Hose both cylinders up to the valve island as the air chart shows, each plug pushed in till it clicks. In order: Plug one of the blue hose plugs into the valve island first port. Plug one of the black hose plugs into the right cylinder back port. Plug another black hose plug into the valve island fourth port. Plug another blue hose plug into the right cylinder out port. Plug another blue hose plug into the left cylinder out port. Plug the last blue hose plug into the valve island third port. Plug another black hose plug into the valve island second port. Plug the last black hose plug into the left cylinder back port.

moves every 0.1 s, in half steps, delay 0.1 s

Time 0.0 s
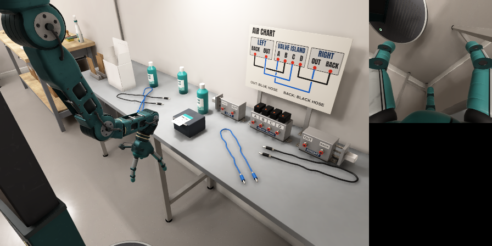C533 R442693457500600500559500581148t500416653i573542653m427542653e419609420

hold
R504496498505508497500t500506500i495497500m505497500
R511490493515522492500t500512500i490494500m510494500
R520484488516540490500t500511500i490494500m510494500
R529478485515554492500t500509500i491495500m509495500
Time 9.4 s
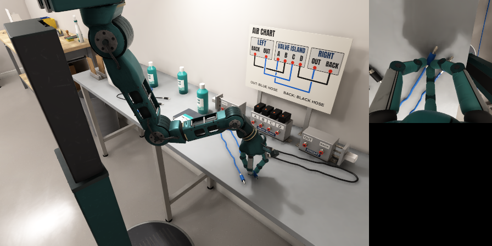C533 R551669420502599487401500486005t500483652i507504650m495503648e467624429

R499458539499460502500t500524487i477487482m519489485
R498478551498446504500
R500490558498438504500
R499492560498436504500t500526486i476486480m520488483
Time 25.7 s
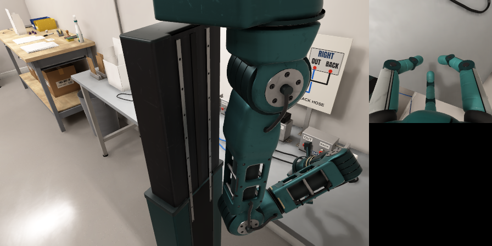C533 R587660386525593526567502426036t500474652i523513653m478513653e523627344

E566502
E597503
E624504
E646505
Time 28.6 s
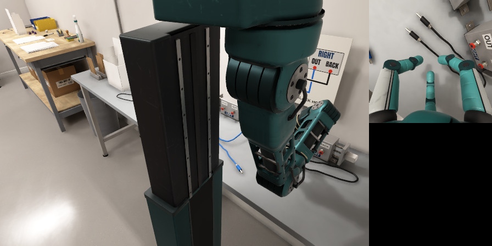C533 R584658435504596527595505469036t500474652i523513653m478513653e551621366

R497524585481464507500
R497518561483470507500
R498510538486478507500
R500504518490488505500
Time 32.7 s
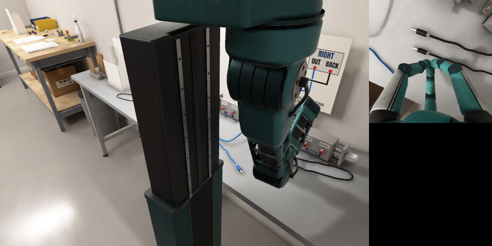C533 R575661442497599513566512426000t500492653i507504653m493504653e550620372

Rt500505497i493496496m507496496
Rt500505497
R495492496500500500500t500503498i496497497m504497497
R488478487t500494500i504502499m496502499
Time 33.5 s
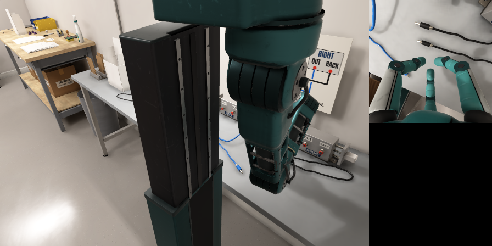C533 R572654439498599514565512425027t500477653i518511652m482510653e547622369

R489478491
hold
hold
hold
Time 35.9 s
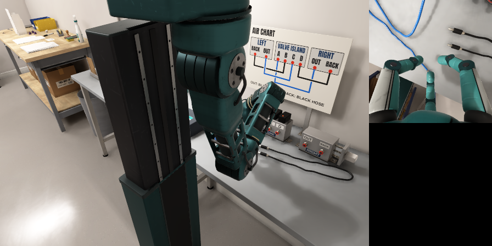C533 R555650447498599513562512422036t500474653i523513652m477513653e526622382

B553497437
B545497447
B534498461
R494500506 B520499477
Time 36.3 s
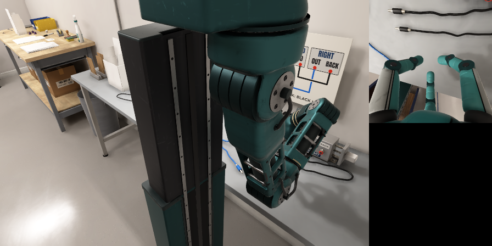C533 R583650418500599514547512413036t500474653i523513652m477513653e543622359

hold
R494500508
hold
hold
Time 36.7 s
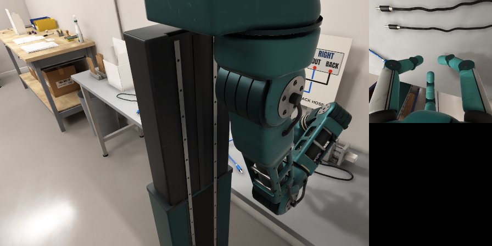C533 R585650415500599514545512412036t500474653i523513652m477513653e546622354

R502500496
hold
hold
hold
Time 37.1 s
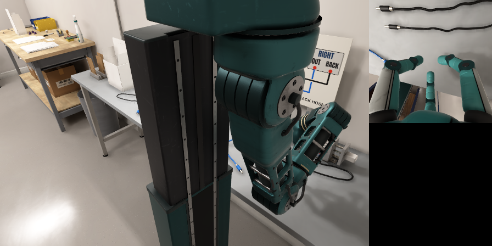C533 R585650415501599514545512412036t500474653i523513652m477513653e546622354

hold
hold
R497506510500488500500
R491512522500474500500
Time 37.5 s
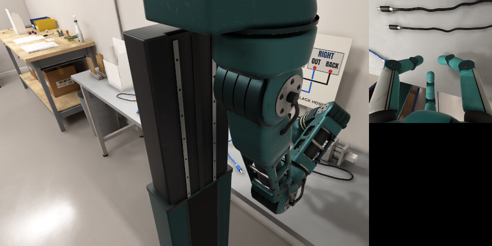C533 R585650416500599514548512413036t500474653i523513652m477513653e546622354

R484518539500460500500
R479522550500450500500
R477526558500444500500
R476526560500442500500
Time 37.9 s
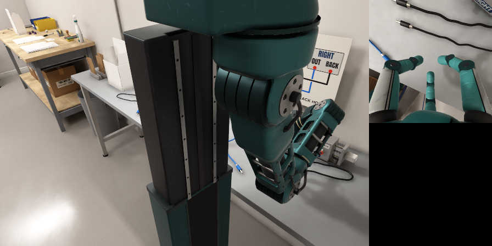C533 R582654424497599513570511430036t500474653i523513652m477513653e549619360

R476526560500442500500
R477526558500442500500
R479526554500446500500
R481522551500452500500
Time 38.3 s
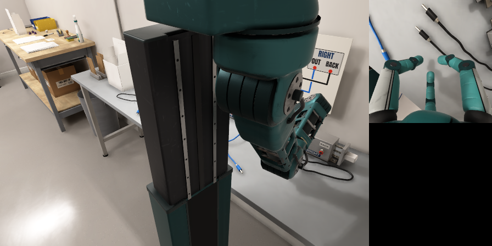C533 R576661438491599509594511469036t500474653i523513652m477513653e556610376

R484516539500464500500
R489510526502474501500
R495506511502486501500
hold
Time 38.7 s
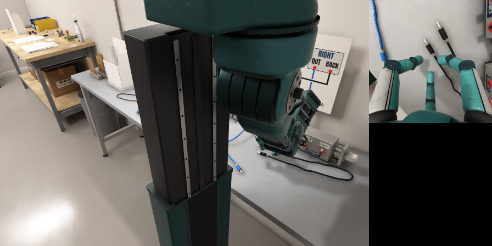C533 R574663444489599508599512489036t500474653i523513652m477513653e558604383

hold
R500500500
hold
R499502502
R496514503
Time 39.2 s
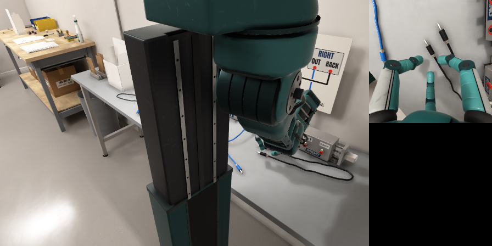C533 R573663444489599508599512489036t500474653i523513652m477513653e558603384

R495526504
R495532506
R494532508
R492530507498502499500
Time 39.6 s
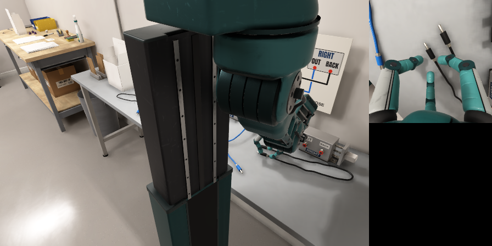C533 R572670445489599508599512489036t500474653i523513652m477513653e559602386

R493528505t500503500i498499500m503498500
R496522503t500506500i496498500m505497500
R499512502
R500510500t500506500i496497500m503498501
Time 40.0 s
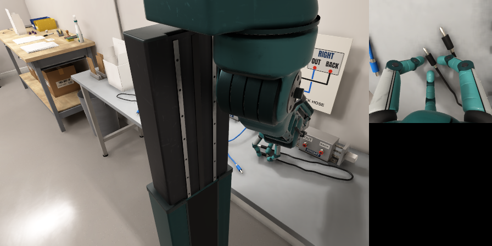C533 R571673446490599507599511488029t500478653i520512653m481511652e559600388

Rt500505500i496497500m503498501
Rt500505500i496497500
Rt500505500i496497500m502499501
R498508499i496498500m502499501
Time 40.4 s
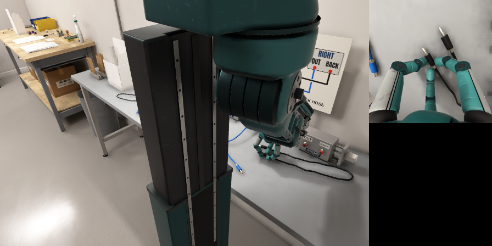C533 R572674446490599507599511488018t500483653i516509652m486508651e559599388

Rt500500499i501500500m502499501
R497510496m503499501
Rt500500499m500500501
Rt500514494i484491492m512493493
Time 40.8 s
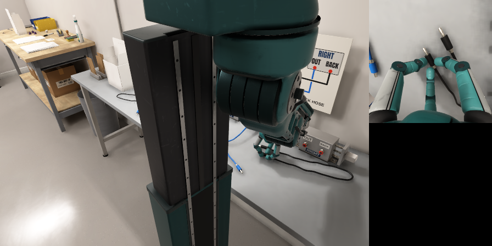C533 R572674446490599508599511488015t500484652i516509652m489506651e559599388

Rt500526486i470483480m525485481
Rt500532478i461478467m534480468
Rt500528480m530483471
Rt500525482m528484473
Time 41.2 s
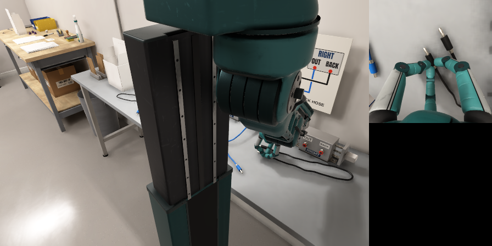C533 R572674446490599508599511488004t500493649i515509651m495503648e559599388

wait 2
R497480496
R496454495500502500500
R494436490500514500500
R490440477500528500500
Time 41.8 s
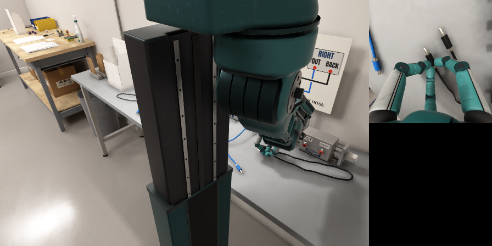C533 R572670446490599508599511488004t500493649i515509651m495503648e558602386

R484454460500544500500
R477470448499558502500
R474480442499566502500
R474480442500568500500
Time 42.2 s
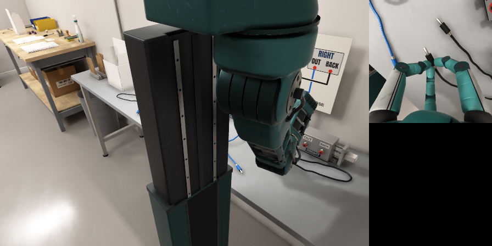C533 R569660439493599510591511460004t500493649i515509651m495503648e550614373

R473480443500570500500
R475482444500570500500
R476484447500566500500
R478484451500560500500
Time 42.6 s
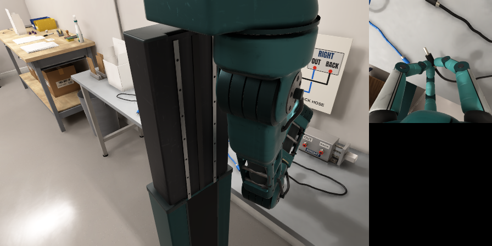C533 R563655426499599513556511418004t500493649i515509651m495503648e535624352

R482486461500546500500
R487490473500532500500
R494496486500516500500
R497500496500506500500
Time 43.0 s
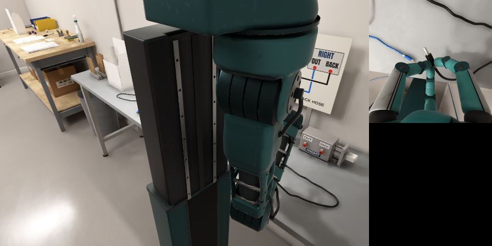C533 R560653418503599513529512405004t500493649i515509651m495503648e529626345

hold
hold
B499500500
B490500502
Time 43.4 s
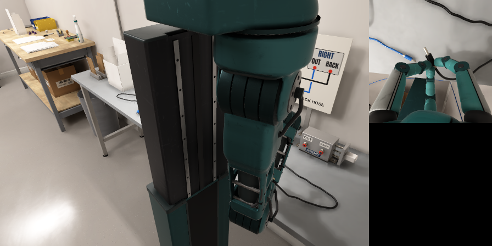C533 R559653418503599513528512405004t500493649i515509651m495503648e529626344

B475500503
B461500501
B454501497
B456501498
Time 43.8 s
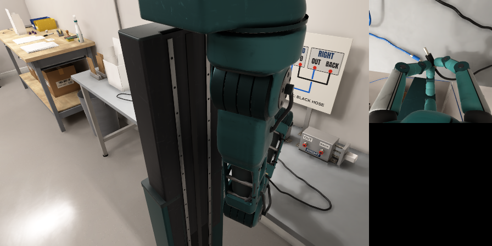C533 R553653426502599514530512405004t500493649i515509651m495503648e524626352

B467501498
B484501497
hold
hold
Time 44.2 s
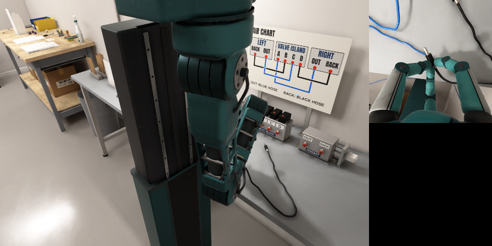C533 R543653439504599512530511405004t500493649i515509651m495503648e515626363

hold
R498500504
hold
hold
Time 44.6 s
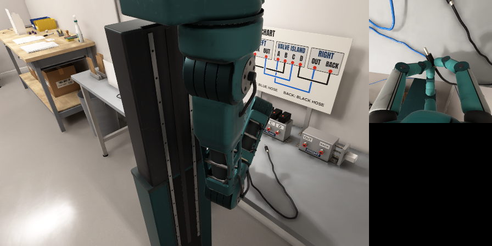C533 R545653437503599513530512405004t500493649i515509651m495503648e516626363

hold
hold
hold
hold
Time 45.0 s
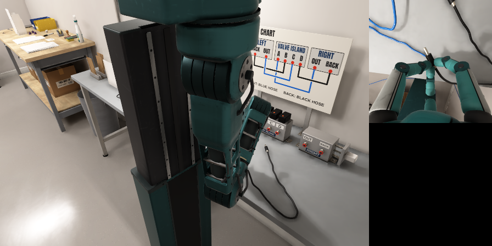C533 R544653437503599513530512405004t500493649i515509651m495503648e516626363

B500500500
R510500499500504500500
R535502490500512500500
R563502480500520500500
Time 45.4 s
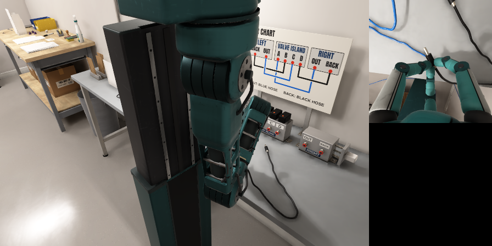C533 R546653437503599513528512405004t500493649i515509651m495503648e516626363

R589504475500528500500
R604504472500532500500
R612506470498534499500
R616506467498534499500
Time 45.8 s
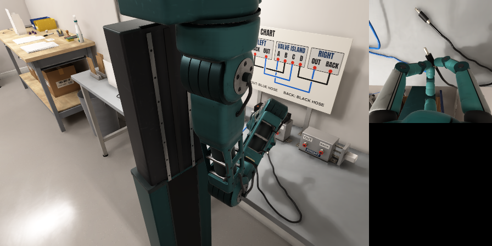C533 R565654432505599512508512401004t500493649i515509651m495503648e521625365

R617506466499532497500
R617504466501530498500
R613504468501528498500
R604508477499524497500
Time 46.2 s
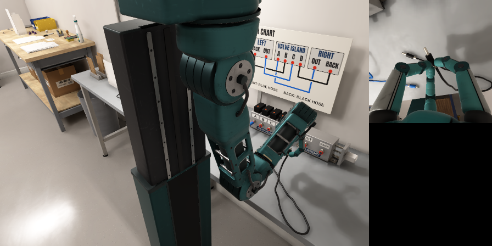C533 R589655425508599511485512402004t500493649i515509651m495503648e532623368

R585520490498516499500
R564530503498510499500
R545534518
R530530523
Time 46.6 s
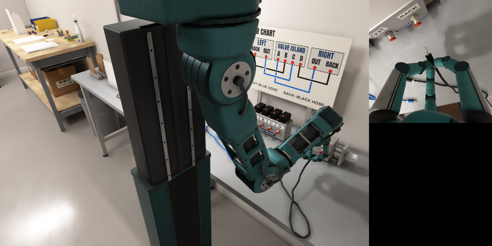C533 R605659423509599509475511404004t500493649i515509651m495503648e539620370

R523518524
R515506518
R509500509
hold
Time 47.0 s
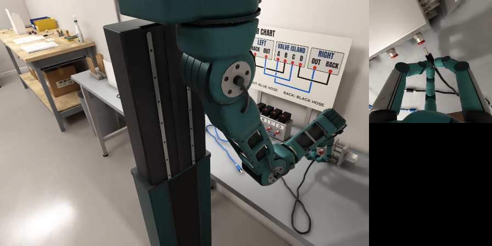C533 R611663427509599509475511404004t500493649i515509651m495503648e544618373

hold
hold
R501500503500502500500
R504500505
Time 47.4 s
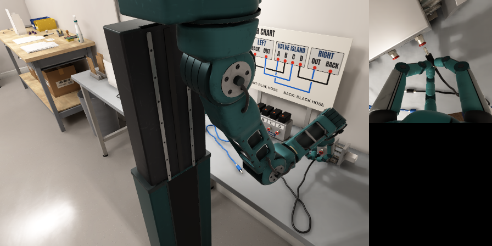C533 R611663427509599509475511404004t500493649i515509651m495503648e544618373

R506500506
R506500506
R506500506
R508500507
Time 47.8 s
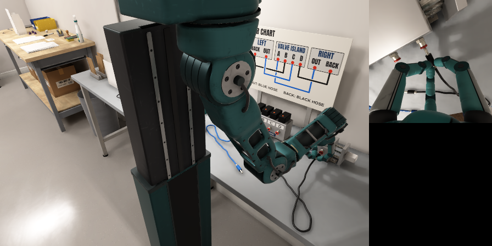C533 R612663428509599509474511404004t500493649i515509651m495503648e545617374

hold
hold
hold
R506500506
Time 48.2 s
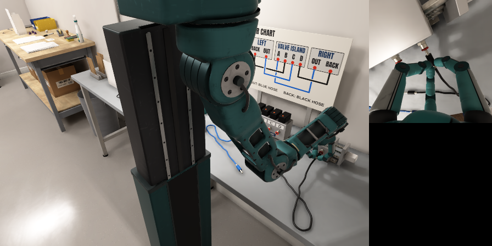C533 R613663429509599509474511404004t500493649i515509651m495503648e546616375

R512498511
R516496516501500498500
R520496518
R521496516502500496500
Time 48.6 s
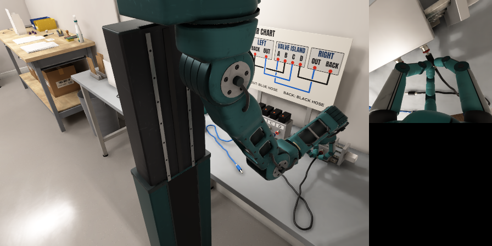C533 R614663430509599509474511404004t500493649i515509651m495503648e547615376

R522494519
R522494519
R523494517504498497500
hold
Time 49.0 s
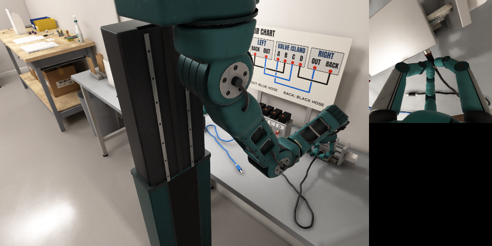C533 R615663431509599509474511404004t500493649i515509651m494503648e549614377

R517494514503500495500
R511496508500500496500
R507498504501500498500
R500500500500500500500
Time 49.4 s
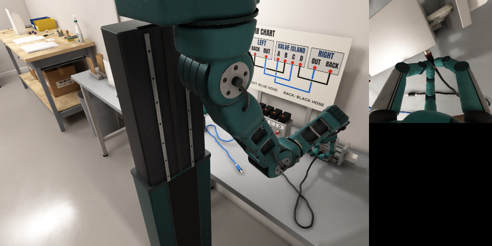C533 R615663431509599509474511404004t500493649i515509651m495503648e549614377

R496500495
R496502495499500502500
R495502497499500502500
hold
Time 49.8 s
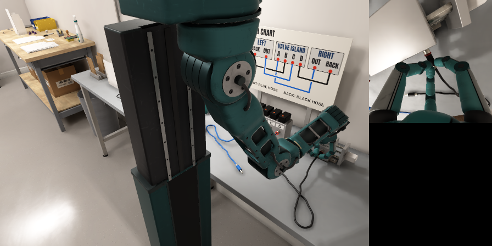C533 R615663431509599509474511404004t500493649i515509651m495503648e548615376

hold
Rt500521485i465480472m525486477
Rt500508494i478487486m512493490
Rt500492502i496497498m494503502
Rt500487504i503502501m487507504
Rt500486504m485508505
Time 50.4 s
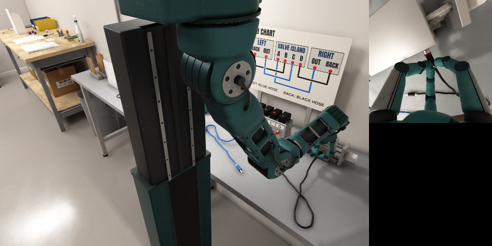C533 R615663431509599509474511404006t500491649i516509652m494503648e548615376

R496500498t500488503m486508504
Rt500497501m495503502
Rt500501500m500500501
Rm502499500
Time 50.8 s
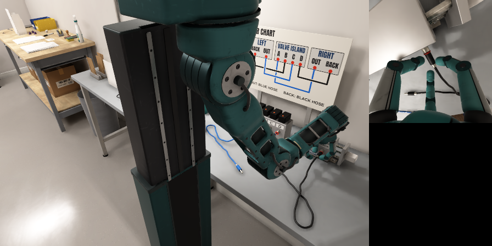C533 R614663431509599509474511404029t500477653i518511652m480512653e548615376

Rm502499499
hold
R500498500
R496488495t500495500i504503500m496503500
R488470489
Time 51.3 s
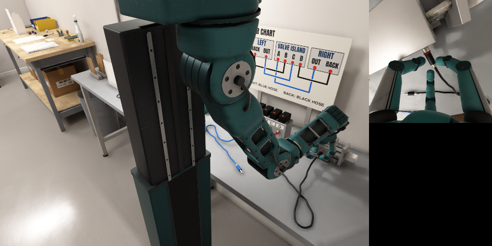C533 R614662430509599509474511404027t500478653i519511653m481511652e547615376

R478456481
R470448475
R474458477
R487478486
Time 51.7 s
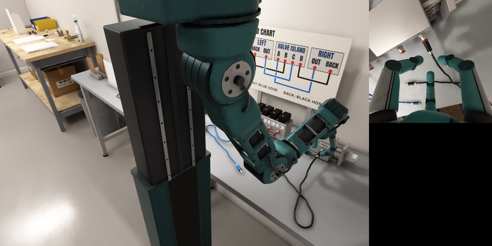C533 R609654427509599509474511404035t500474653i522513653m478513652e545617374

hold
R502500501
hold
hold
